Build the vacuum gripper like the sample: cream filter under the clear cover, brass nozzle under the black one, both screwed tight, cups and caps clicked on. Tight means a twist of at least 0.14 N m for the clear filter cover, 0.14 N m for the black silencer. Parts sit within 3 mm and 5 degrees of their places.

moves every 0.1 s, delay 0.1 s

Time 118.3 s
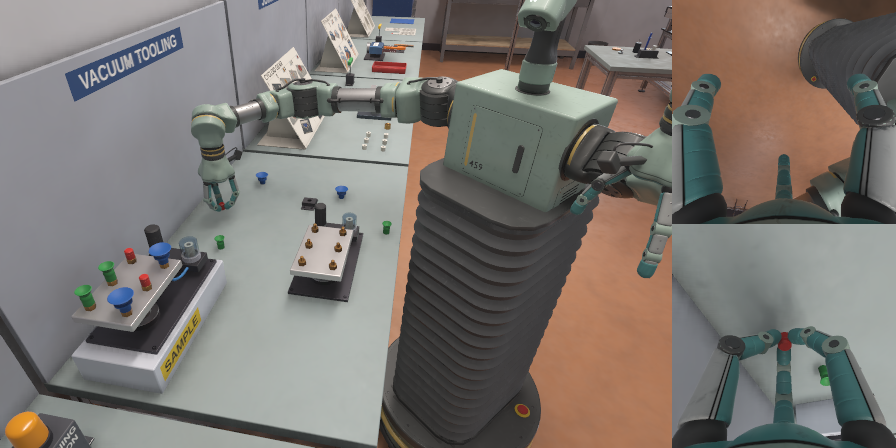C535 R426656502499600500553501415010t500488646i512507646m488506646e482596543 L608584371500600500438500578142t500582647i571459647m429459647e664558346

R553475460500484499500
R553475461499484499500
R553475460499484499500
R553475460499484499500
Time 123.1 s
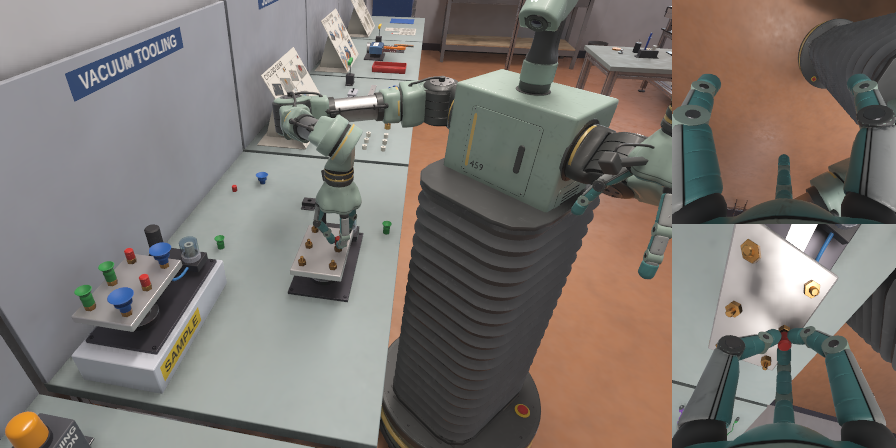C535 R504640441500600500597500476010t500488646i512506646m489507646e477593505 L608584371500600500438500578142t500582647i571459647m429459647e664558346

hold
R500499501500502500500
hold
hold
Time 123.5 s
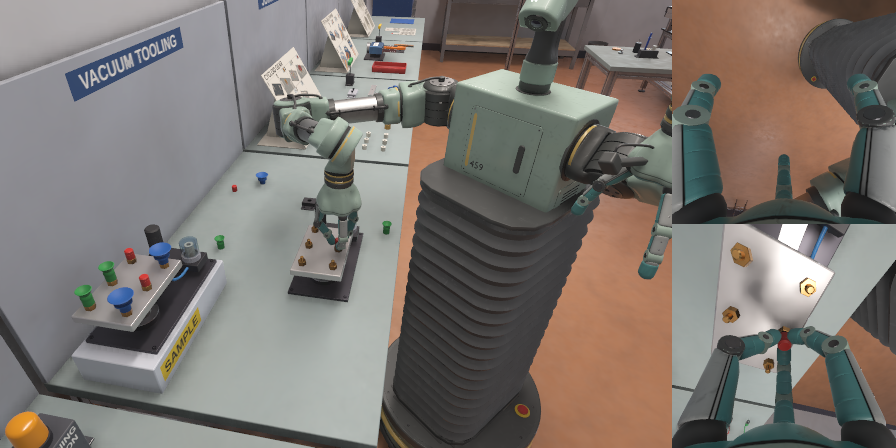C535 R504641441500600500595500469010t500488646i512506646m489507646e477594505 L608584371500600500438500578142t500582647i571459647m429459647e664558346

R501501501t500514493i482489489m519489488
R501503502t500522487i473484480m527484479
R501505502t500523486i472484478m529484477
R500506502i472484478
R500507501
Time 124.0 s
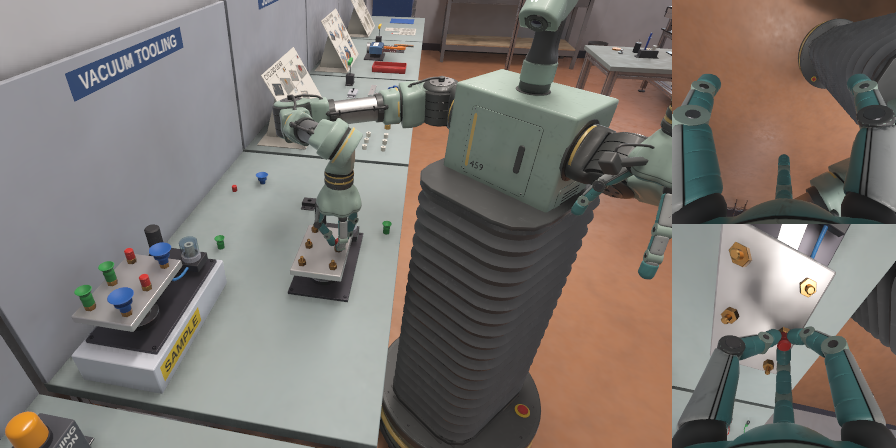C535 R504642441500600500595500469009t500488646i511506645m489506645e477595505 L608584371500600500438500578142t500582647i571459647m429459647e664558346

R500508501
R500508502
hold
hold
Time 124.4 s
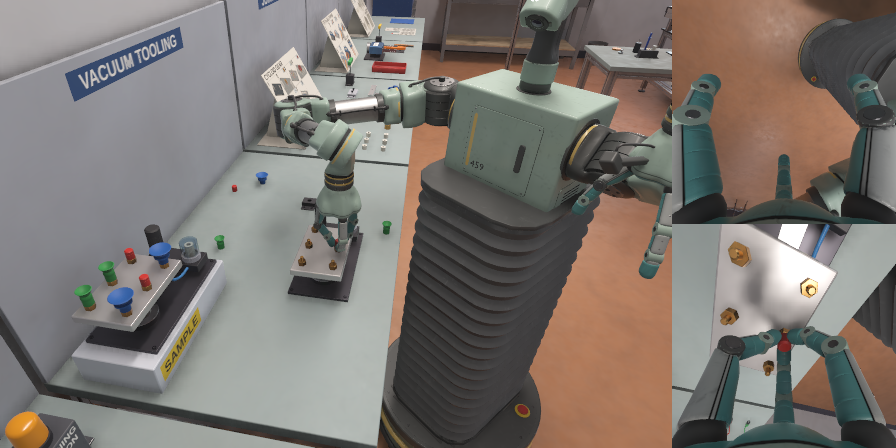C535 R504643441499600500595500469009t500488645i511506645m489506645e477595505 L608584371500600500438500578142t500582647i571459647m429459647e664558346

R501503502
R501499502
R501498502
R501497502
hold
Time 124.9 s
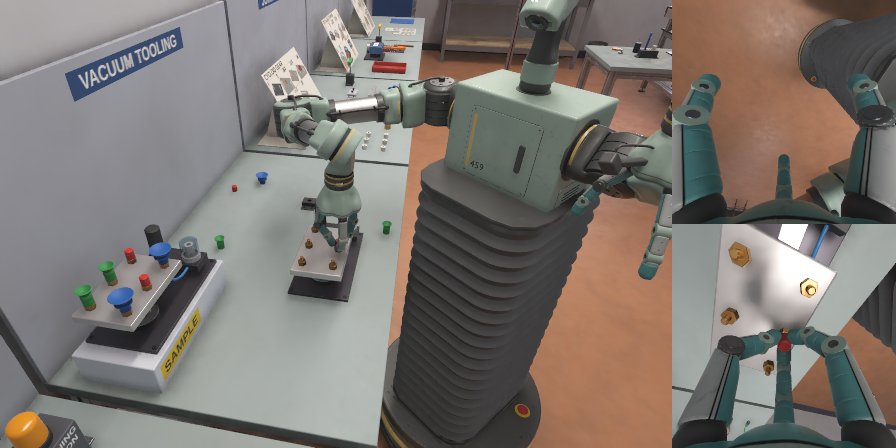C535 R504642441500600500595500469009t500488645i511506645m489506645e477595505 L608584371500600500438500578142t500582647i571459647m429459647e664558346

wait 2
R501499501t500512494i484491491m516491491
R501500501t500501500i499500500m501500500
Rt500499500i501501500m499501500
R500499501t500498499i502501499m498501499
R500491501500502500500t500497499i503501499m498502499
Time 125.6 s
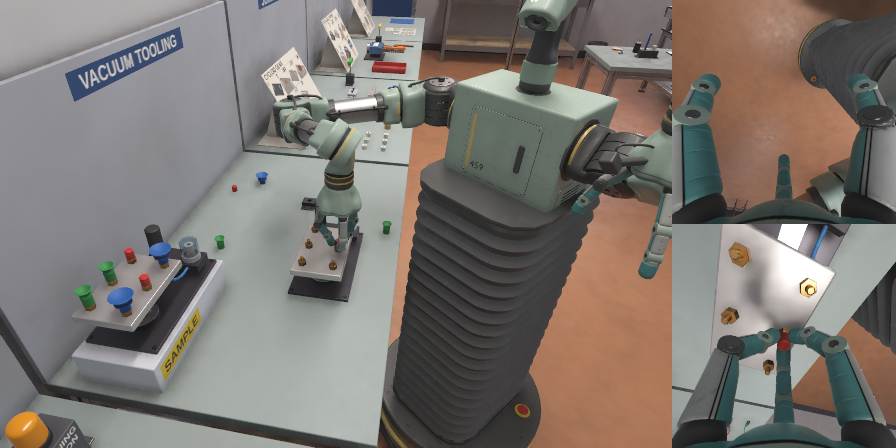C535 R504642441500600500595500469013t500486646i512507646m487507646e477594505 L608584371500600500438500578142t500582647i571459647m429459647e664558346

R499480503500504500500t500492500i507504500m494504500
R494466510500506500500t500488501i510506501m489507501
R486460520500506500500m491505501
R475468534500506500500
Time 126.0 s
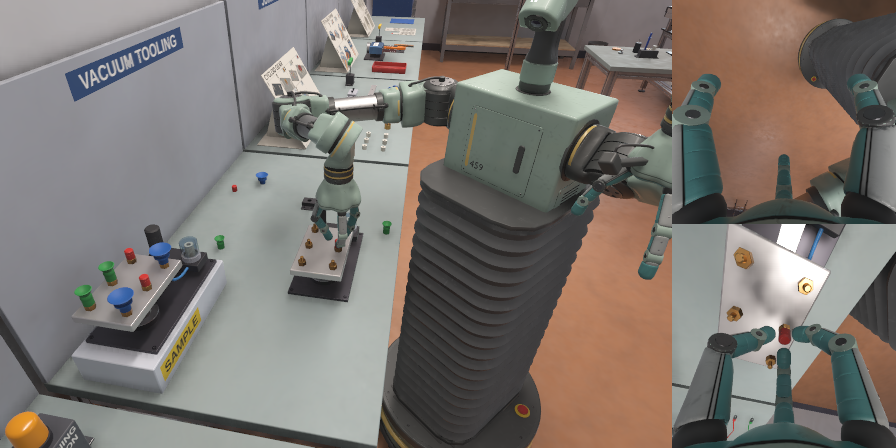C535 R503637442500600500594500466028t500478646i519511646m481511646e477591505 L608584371500600500438500578142t500582647i571459647m429459647e664558346

R466483545500506500500t500498500
R460499552500506500500i501501500
R459508555500506500500
R459513555500506500500
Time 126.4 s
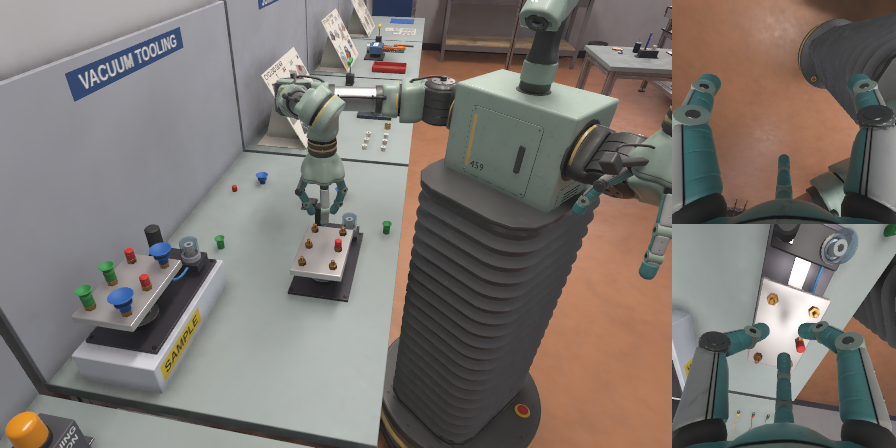C535 R492630456500600500591500459039t500472646i524514646m476514646e477586526 L608584371500600500438500578142t500582647i571459647m429459647e664558346

R459515555500506500500
R459515554500506500500
R459514554500506500500
R459514554500506501500
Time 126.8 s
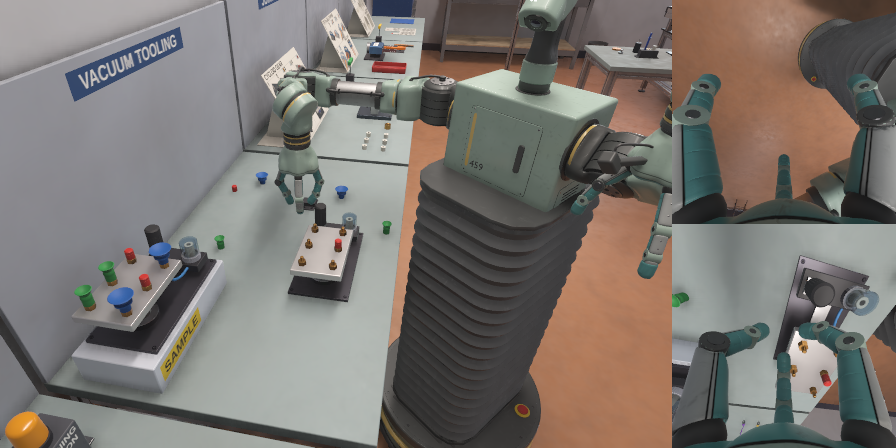C535 R478635474500600500588499453039t500472646i524514646m476514646e483588546 L608584371500600500438500578142t500582647i571459647m429459647e664558346

R459515555500506501500
R459515555500506501500
R459515555501506500500
R459514554501506500500
